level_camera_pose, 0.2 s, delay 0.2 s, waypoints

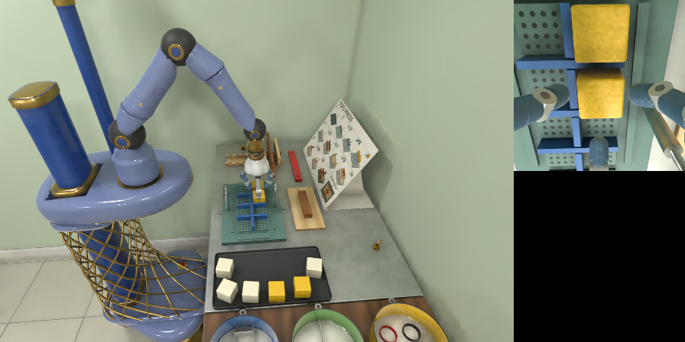R -12 730 853, 2 100 0, 89 -2 -45, 56, tips 0 -37 146, 32 18 146, -31 17 146. Base. Camera 817, -1 60 80, 100 2 0
R497682463502600500589498455056t500500500i500500500m500500500 B500500500

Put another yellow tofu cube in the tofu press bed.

R490680451501600501558500419060t500499501m498501500
